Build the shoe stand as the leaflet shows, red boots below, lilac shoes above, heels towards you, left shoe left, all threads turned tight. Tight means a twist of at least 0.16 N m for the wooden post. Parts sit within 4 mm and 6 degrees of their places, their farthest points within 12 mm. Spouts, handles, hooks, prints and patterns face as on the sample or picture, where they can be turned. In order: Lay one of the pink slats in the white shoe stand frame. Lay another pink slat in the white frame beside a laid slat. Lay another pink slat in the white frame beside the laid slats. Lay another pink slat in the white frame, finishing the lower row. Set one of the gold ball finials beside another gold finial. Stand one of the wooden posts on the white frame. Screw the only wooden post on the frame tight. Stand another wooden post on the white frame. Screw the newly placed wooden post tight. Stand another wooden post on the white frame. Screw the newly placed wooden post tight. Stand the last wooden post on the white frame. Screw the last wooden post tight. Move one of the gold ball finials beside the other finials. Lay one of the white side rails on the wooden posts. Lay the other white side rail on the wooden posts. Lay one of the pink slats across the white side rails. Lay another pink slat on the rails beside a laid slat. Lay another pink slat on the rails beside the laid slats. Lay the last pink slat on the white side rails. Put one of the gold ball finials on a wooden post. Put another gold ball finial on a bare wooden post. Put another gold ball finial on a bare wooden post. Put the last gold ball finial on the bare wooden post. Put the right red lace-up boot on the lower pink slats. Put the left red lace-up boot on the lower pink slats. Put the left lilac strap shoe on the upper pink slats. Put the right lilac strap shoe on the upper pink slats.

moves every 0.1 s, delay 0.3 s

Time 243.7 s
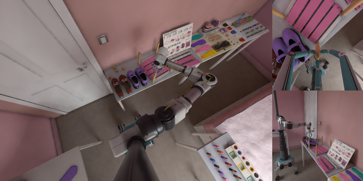C570 R552743389500600500565500424024t500481699i517509699m484509699e616663324

R500498498500563500500
R500498498500567500500m508493497
R499498498500569500500
R499498498500569500500
R499498498500569500500
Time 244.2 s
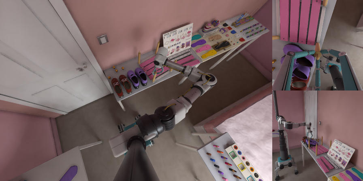C570 R552743389500600500513500401022t500483698i515509698m485509698e616663324

R499498498500569499500
R499498499500569499500
R499498499500569500500
R500498499500569500500e501496500
R500498498500570500500
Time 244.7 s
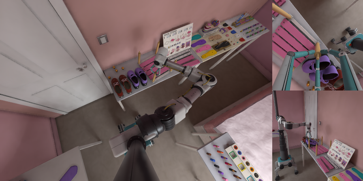C570 R551743389500600500426500433022t500483698i515509698m485509698e616664324

R499498498500570500500
R499498498500569500500
R499498498500569500500
R499498499500569500500
R499498499500569500500i490495497m510492496
